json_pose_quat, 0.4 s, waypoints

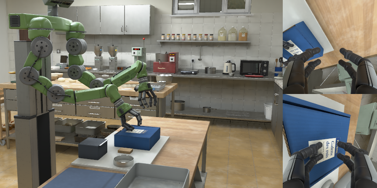R 552 4 109, 62 2 -79, 79 4 62, 38, tips 18 -27 146, 18 28 147, -18 28 147, -18 -28 146. L 579 208 196, 30 -14 -94, 46 89 1, 50, tips 19 33 146, 18 -33 146, -18 -33 147, -18 33 147. Base. Camera 1080 -1699 591, -27 95 -16, 96 28 1
{"right": {"position": [0.552, 0.004, 0.109], "rotation": [0.227, 0.654, 0.683, 0.233], "gripper": 0.038, "thumb": [0.018, -0.027, 0.146], "index": [0.018, 0.028, 0.147], "middle": [-0.018, 0.028, 0.147], "ring": [-0.018, -0.028, 0.146]}, "left": {"position": [0.579, 0.208, 0.196], "rotation": [0.166, 0.232, 0.958, -0.035], "gripper": 0.050, "thumb": [0.019, 0.033, 0.146], "index": [0.018, -0.033, 0.146], "middle": [-0.018, -0.033, 0.147], "ring": [-0.018, 0.033, 0.147]}, "base": [0.000, 0.000, 0.000]}

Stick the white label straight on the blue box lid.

{"right": {"position": [0.608, 0.004, 0.106], "rotation": [0.222, 0.656, 0.684, 0.230], "gripper": 0.042, "thumb": [0.018, -0.031, 0.147], "ring": [-0.018, -0.029, 0.147]}, "left": {"position": [0.562, 0.227, 0.207], "rotation": [0.256, 0.241, 0.933, 0.080], "thumb": [0.019, 0.033, 0.147], "middle": [-0.018, -0.032, 0.147]}}
